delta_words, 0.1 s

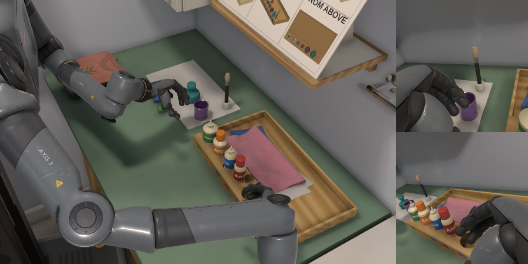R 93 849 654, -58 61 53, 68 1 74, 53, tips 17 12 124, 27 81 125, 6 81 125, -13 40 67. L -60 870 1017, 48 88 -4, -36 16 -92, 38, tips 16 -19 124, 26 -74 125, 6 -74 125, -13 -40 66. Camera 991, -1 69 72, 100 1 0

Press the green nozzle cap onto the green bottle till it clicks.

R right 0 close 1t500500500i500500500m500500500r500500499 L left 27 down 26 away 44 tipnear 2 ccw 18 tipright 9 open 1t500500500i500499500m500500500r500500500
